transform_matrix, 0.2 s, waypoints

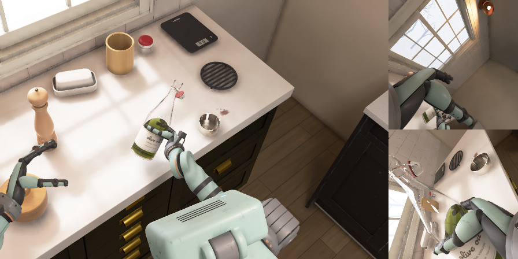R 563 -360 139, 98 21 6, 20 -76 -61, 80, tips 12 -8 103, 17 89 104, 3 81 106. L 380 73 530, -30 -95 8, -95 30 -3, 81, tips 13 10 103, 18 -89 104, 3 -89 105. Camera -145 293 1376, 39 -48 -79, -66 -74 12
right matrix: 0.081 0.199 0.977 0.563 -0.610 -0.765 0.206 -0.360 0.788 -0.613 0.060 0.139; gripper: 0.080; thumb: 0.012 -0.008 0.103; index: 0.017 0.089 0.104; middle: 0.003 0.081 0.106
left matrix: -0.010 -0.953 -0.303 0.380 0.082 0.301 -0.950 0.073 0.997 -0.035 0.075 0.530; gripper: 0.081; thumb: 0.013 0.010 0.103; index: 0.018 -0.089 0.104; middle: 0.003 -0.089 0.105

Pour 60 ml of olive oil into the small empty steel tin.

right matrix: 0.055 0.113 0.992 0.540 -0.708 -0.696 0.119 -0.381 0.704 -0.709 0.042 0.140; gripper: 0.065; thumb: 0.015 0.012 0.105; index: 0.016 0.066 0.108; middle: 0.004 0.063 0.105
left matrix: -0.011 -0.953 -0.303 0.380 0.083 0.302 -0.950 0.073 0.996 -0.036 0.076 0.530
